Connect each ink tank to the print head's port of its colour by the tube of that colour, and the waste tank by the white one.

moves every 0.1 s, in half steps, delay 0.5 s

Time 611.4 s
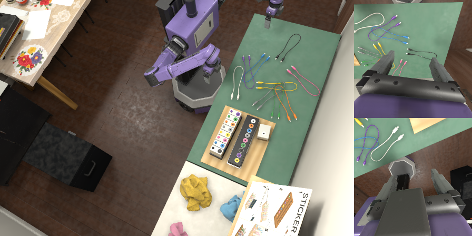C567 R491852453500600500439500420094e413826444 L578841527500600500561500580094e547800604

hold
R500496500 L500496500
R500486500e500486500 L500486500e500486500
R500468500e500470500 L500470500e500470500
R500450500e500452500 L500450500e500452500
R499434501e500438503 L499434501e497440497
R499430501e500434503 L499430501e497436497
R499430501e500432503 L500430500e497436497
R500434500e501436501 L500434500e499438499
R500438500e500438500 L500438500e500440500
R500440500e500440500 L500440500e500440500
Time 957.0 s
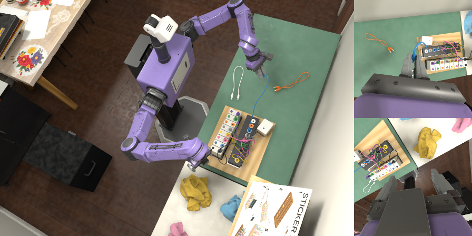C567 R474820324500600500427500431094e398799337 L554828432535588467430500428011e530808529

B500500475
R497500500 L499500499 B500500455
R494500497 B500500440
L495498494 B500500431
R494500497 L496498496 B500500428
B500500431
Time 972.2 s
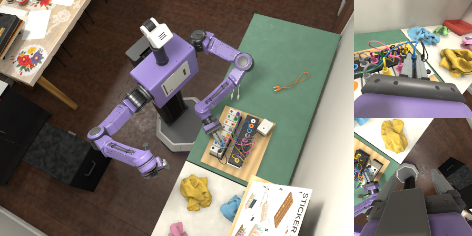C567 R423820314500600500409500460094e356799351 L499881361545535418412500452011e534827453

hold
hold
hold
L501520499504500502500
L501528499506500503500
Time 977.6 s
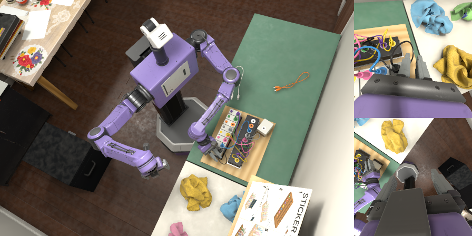C567 R423820314500600500409500460094e356799351 L493888339546571447425500434018e515834436

hold
hold
L488492508
L477482519
L459474535
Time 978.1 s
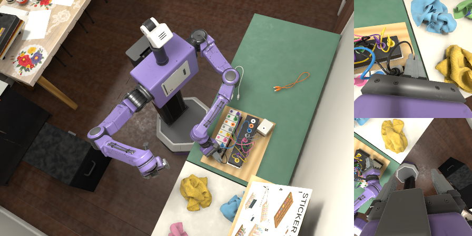C567 R423820314500600500409500460094e356799351 L494890339546571447424500435002e515836437

L450470552
L448472559
L452478560500498500500
L461486549
L470490538
L482496525
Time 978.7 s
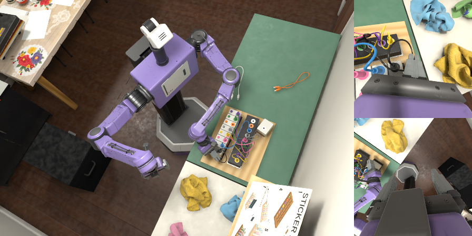C567 R423820313500600500408500460094e356799351 L489887342546571446424500435002e516833437

hold
hold
hold
hold
hold
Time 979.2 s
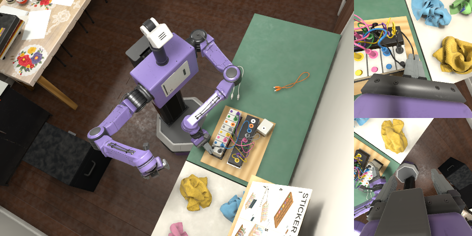C567 R423820313500600500408500460094e356799351 L482884352546571447424500435002e517829437

hold
L500500500500500500512
hold
hold
hold
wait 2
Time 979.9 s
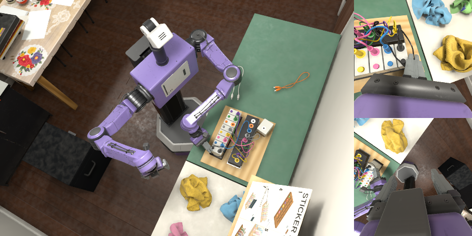C567 R423820314500600500409500460094e356799351 L482884352546571447424500435002e517829437

L498486504499500499500
L494460511497500497500
L506444516493498495500
L533446521490494493500
L554460521489494491500
L559478517492494491500
L548490510
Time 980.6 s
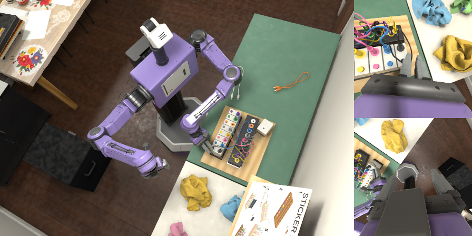C567 R423820314500600500409500460094e356799351 L482883352546571447424500435014e517828438

L532498506497498497500
L520500504
hold
L504500502
hold
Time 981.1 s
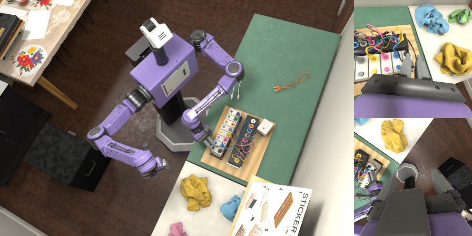C567 R423820314500600500409500460094e356799351 L488875356551566444426500433014e522823441

hold
hold
L510508491
L519514480
L528522471
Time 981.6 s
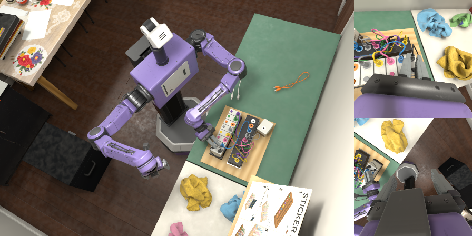C567 R423820314500600500409500460094e356799351 L491875356552565444427500432014e524823443

L531522469
L522518477
L515510486
L506504495499500499500
hold
hold
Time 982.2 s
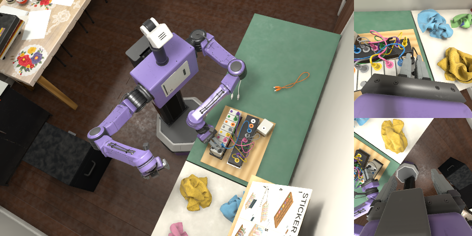C567 R423820314500600500409500460094e356799351 L495878353552565444427500432014e524825443

L500500500500500500486
hold
hold
hold
hold
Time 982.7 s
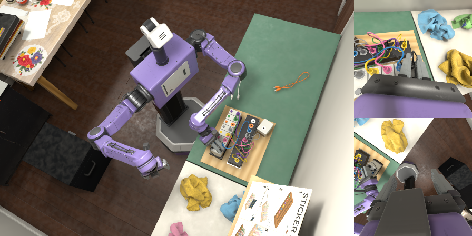C567 R423820314500600500409500460094e356799351 L496879351552564444427500432014e523827442

L500504500
L500508500
L500510500
L500512500
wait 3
L501524499504500504500
L501534499507500507500
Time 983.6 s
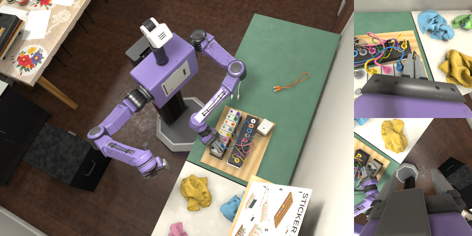C567 R423820314500600500409500460094e356799351 L496879351552564443427500432006e523827442

L501542499510500507500
L504546499
L504542499
hold
L505506493501500501500
hold
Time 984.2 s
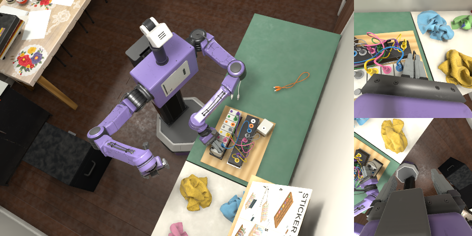C567 R422820314500600500409500460094e356799351 L496879351552564443427499432006e523828442

hold
hold
hold
L505504493500500500515
hold
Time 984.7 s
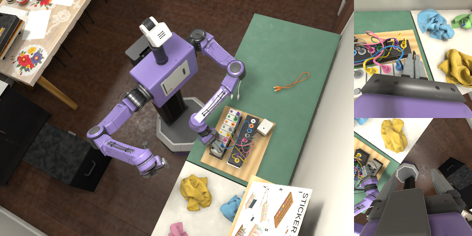C567 R422820314500600500409500460094e356799351 L496880351552564444427499432006e523827442

hold
hold
L497498503
L491488511
L484474521
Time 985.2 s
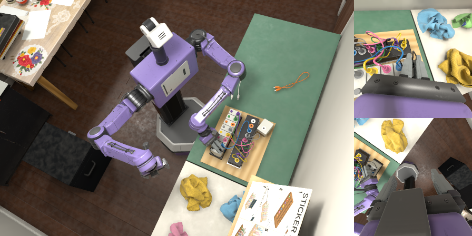C567 R423820313500600500408500460094e356799351 L497880350551565444427500432021e523828442

L476460527
L470452533
L472456531
L478464526
L485478516
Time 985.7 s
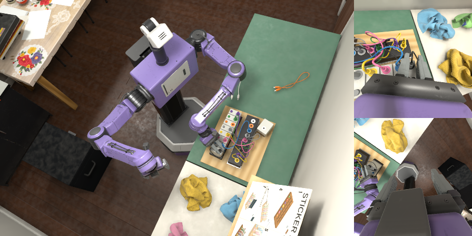C567 R423820314500600500408500460094e356799351 L496879351551565444426500432021e523827442

L494488508
hold
hold
hold
hold
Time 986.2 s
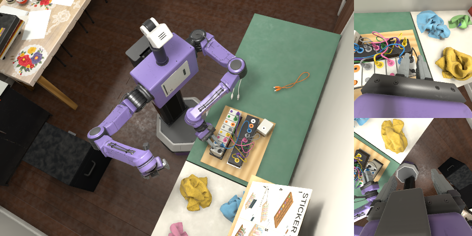C567 R423820314500600500409500460094e356799351 L491871356551565444426500432021e524821443

hold
L515480516501498501504
L534462537504496504500
L564450569511490512500
L588454598519484521500
L608468621526478528500
L616482632530476532500
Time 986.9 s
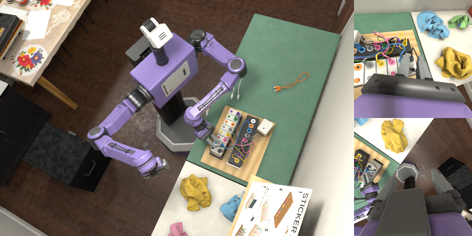C567 R423820314500600500409500460094e356799351 L491871357551565444427500432025e524820443

L622496638531474537500
L620506639531474537500
L622514641530472538500
L620518642528472539500
L619518641527472541500e529528644
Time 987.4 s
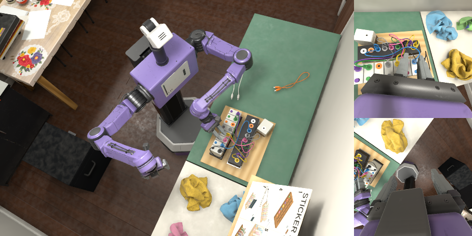C567 R423820314500600500409500460094e356799351 L504863371548574454432499426025e536816459

L617518639527472544500
L617518639525472542500
L617520639524472543500
L618526636521472543500
L613534635519474545500
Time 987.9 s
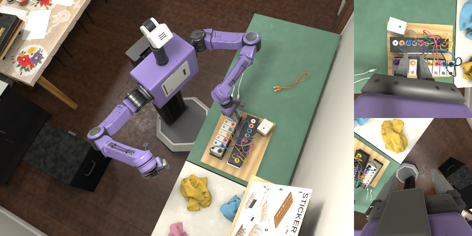C567 R423820314500600500409500460094e356799351 L526865396534591476446499416025e547819486

L609550630518474546500
L604564625517474545500
L599582616515474546500
L592598609512474546500
L584610600511474544500
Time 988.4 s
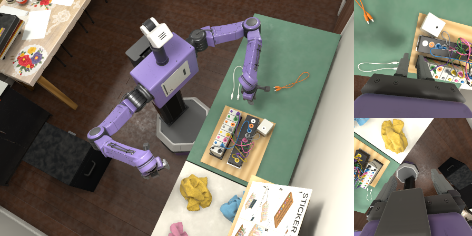C567 R423820314500600500409500460094e356799351 L548868421511599494461499408025e546823510

L577618592510474543500e502540493
L566614578507478537500
L555604566504482528500
L542582548
L530560535502494509500
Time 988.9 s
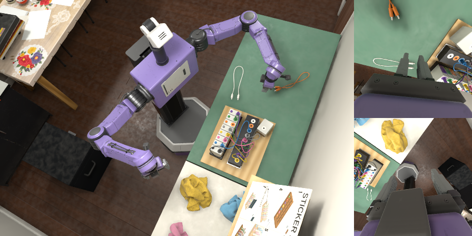C567 R423820314500600500409500460094e356799351 L566881443481598503477499403025e544827519

L519538521
L512524513
hold
hold
hold
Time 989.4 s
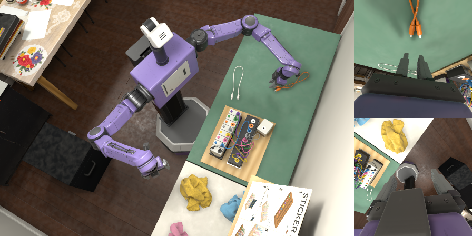C567 R423820314500600500409500460094e356799351 L578902457460591503490499400025e545833516

hold
hold
hold
hold
L501512499500500500489
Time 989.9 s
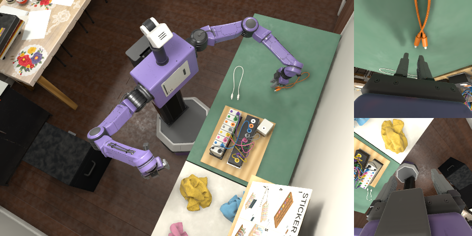C567 R423820314500600500409500460094e356799351 L580905459459591504491500400025e545834515

L503526497500502500500
L503538497
L503542497
L501536499499502499500
L501526499
hold
L500508500
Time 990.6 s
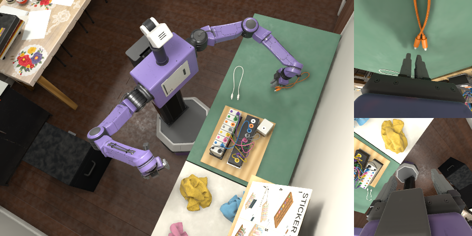C567 R423820314500600500409500460094e356799351 L580908458459591504490500401014e545835514

hold
hold
hold
L500500500500500500492
hold
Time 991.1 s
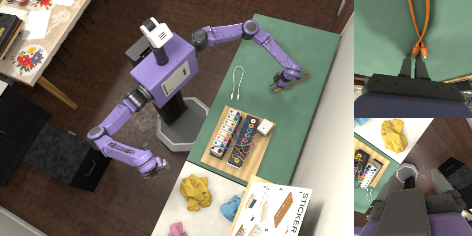C567 R423820314500600500409500460094e356799351 L580912458460591504489499401014e546837512

hold
hold
L500500500500500500497
hold
hold
L500500500500500500508
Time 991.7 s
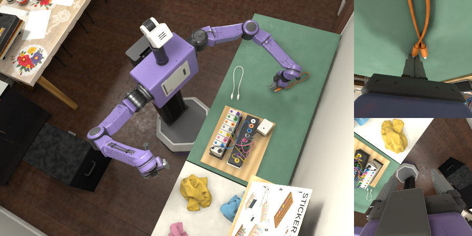C567 R423820314500600500409500460094e356799351 L580913458460591504489499401005e546837512

L497498503
L493498507
L487498515
L479498525
L478498529
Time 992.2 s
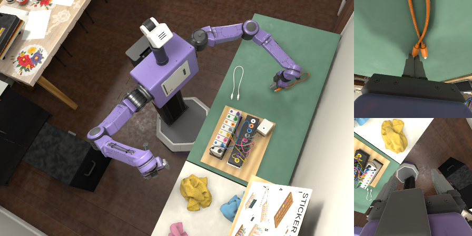C567 R423820314500600500409500460094e356799351 L580913458460591504489499401005e545837512

L478500529
L482500522
hold
L495500507500500500520
hold
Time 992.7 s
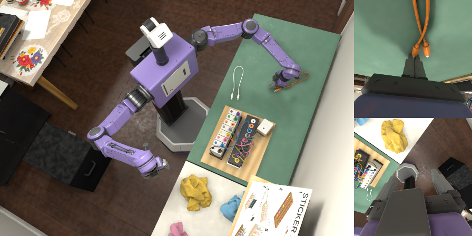C567 R423820314500600500408500460094e356799351 L578913460460592504489499401005e545836516

hold
hold
L504492499
L513482499
L527474497
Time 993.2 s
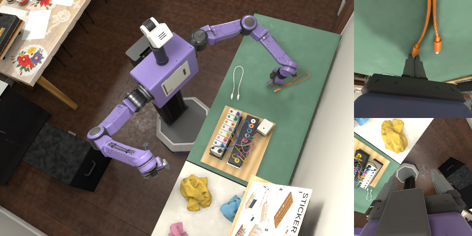C567 R423820314500600500409500460094e356799351 L576913463460591504489499401025e544836520

L541472495
L548476493
L544478495
L531484496
L518490499
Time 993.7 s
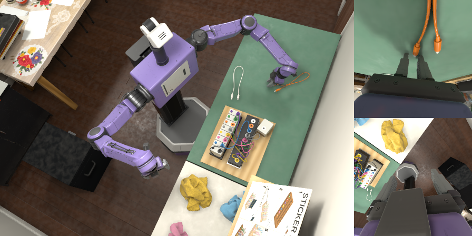C567 R423820314500600500409500460094e356799351 L577911463460592504489499401025e544835519

hold
hold
hold
L500500500
hold
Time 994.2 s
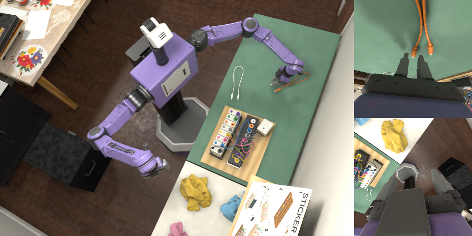C567 R423820314500600500409500460094e356799351 L584907463460591504489499401025e545834514

hold
L500512500500498500500
L501524499
L500534497501496501500
L502534496
L500528497500496500500
L501520499
hold
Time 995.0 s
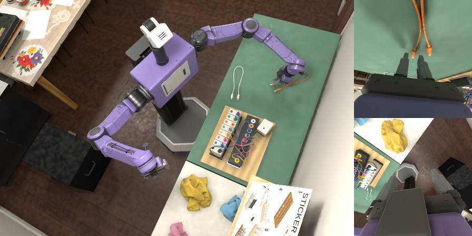C567 R423820314500600500409500460094e356799351 L585907463460592504489499401025e546835513

hold
hold
hold
L500502500500500500475
hold
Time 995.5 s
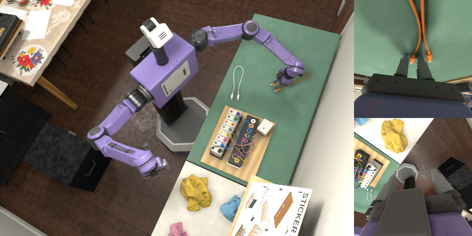C567 R423820314500600500409500460094e356799351 L585913462459591503492500400025e546837511

hold
hold
hold
hold
hold
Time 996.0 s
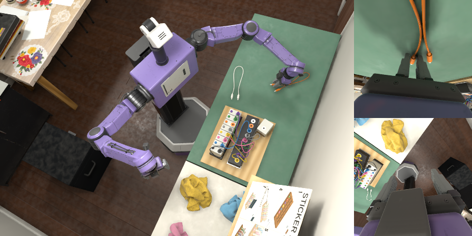C567 R423820314500600500409500460094e356799351 L585913462460591503492500400011e546837511

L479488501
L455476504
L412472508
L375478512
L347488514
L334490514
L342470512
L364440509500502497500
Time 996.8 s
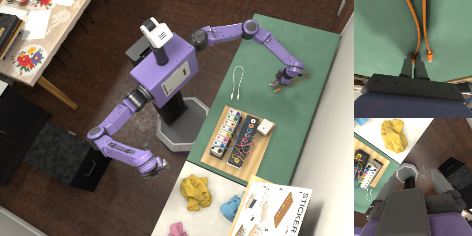C567 R423820313500600500408500460094e356799351 L582911462460592503492500400011e545835517

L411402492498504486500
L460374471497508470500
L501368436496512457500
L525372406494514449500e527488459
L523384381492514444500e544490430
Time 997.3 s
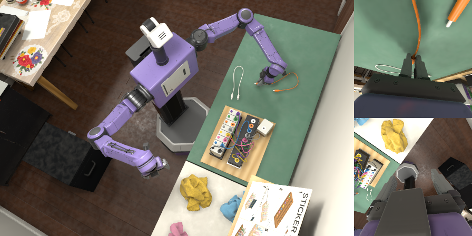C567 R423820314500600500408500460094e356799351 L555908465461592503492500400012e537832534

L510394366490514442500e549490414
L479402365488516440500
L449408368487516439500
L420414378485516440500
L401420387484516441500
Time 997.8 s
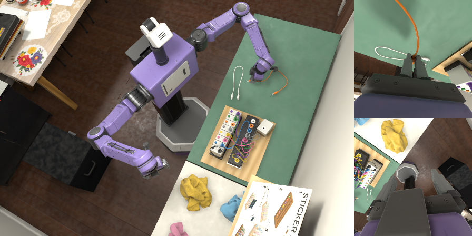C567 R423820314500600500409500460094e356799351 L550886456481598502486500401011e538828534

L388426396483516443500
L378430403483516443500
L372432408480516443500
L366436411480516443500
L363440414478516444500e454410320
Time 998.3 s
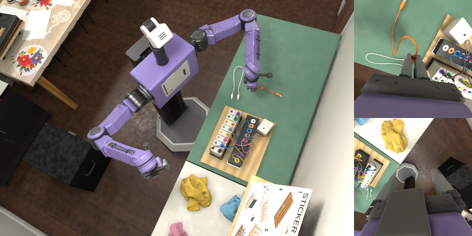C567 R423820314500600500409500460094e356799351 L544869432519598496476500403011e545824515

L359448415477516445500
L362474421475516444500
L371508431474516445500
L408558457475516447500
L451598480475516449500
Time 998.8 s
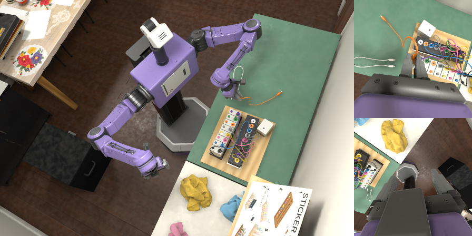C567 R423820314500600500409500460094e356799351 L521856414552583481466500406011e545810485

L489618494480514461500
L511618498486510473500
L516596496492506486500
L513570496496504493500
L509546498
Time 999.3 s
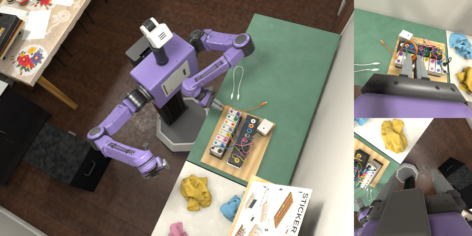C567 R422820313500600500409500460094e356799351 L498855401575556465458500409011e526798455

L506528497
hold
hold
hold
hold
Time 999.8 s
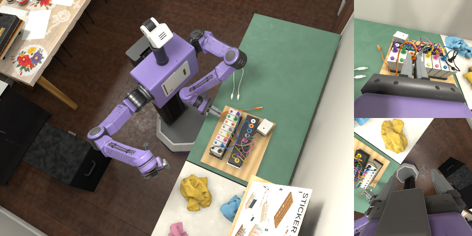C567 R423820314500600500409500460094e356799351 L500874400581540457453500412011e520804445

hold
hold
hold
L532500484499500499500
L561500469
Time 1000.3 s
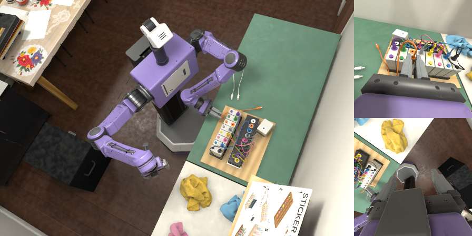C567 R423820314500600500409500460094e356799351 L500876399581540456453500412011e521805445

L584502455499500496500
L588504454
L568510465499500496500
L543516476
L522520488
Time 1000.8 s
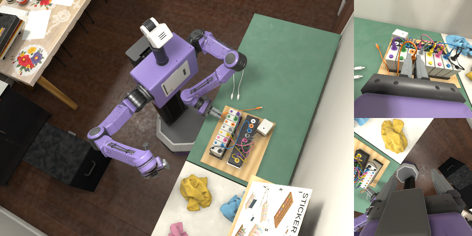C567 R423820314500600500409500460094e356799351 L501876399581540456453500412011e522806446

L509522495
L504518499
L503516500
L500514500
L500514500
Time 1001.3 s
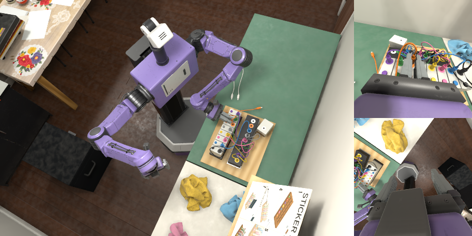C567 R423820314500600500409500460094e356799351 L515878392582538456453500412011e529809451

L500516500501500501500
L500516500
L500514500503500503500
hold
L500510500
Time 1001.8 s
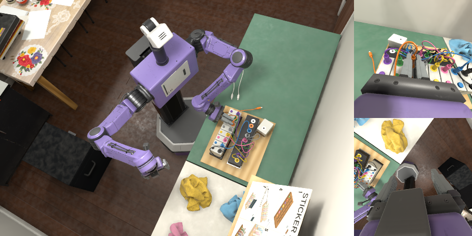C567 R423820314500600500409500460094e356799351 L515881391582537456453500412011e529812450

hold
hold
L501520501
L501528501503500506500
L501534501504500507500
L503536500
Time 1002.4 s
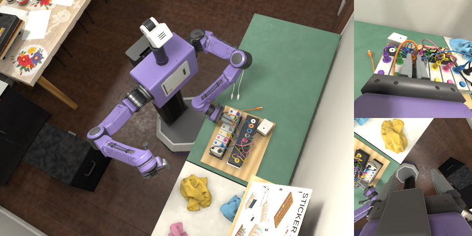C567 R422820314500600500409500460094e356799351 L515882391582537456453501412011e528812450

hold
hold
hold
hold
R504502496
L503518500
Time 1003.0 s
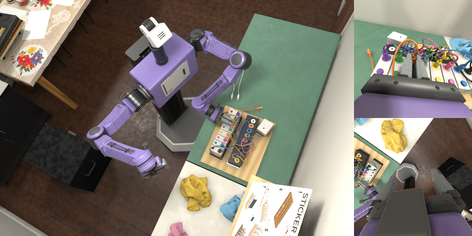C567 R422820314500600500409500460094e356799351 L515884391582537456453500412012e528814449

L501508501504500504500
L501498501503500503500
L501492501501500501500
L501490501
hold
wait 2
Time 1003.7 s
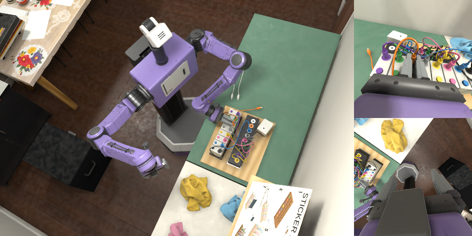C567 R422820314500600500409500460094e356799351 L515885391582537456453500412011e528814449

L499490501499500496500
hold
hold
hold
L500494503497500497510
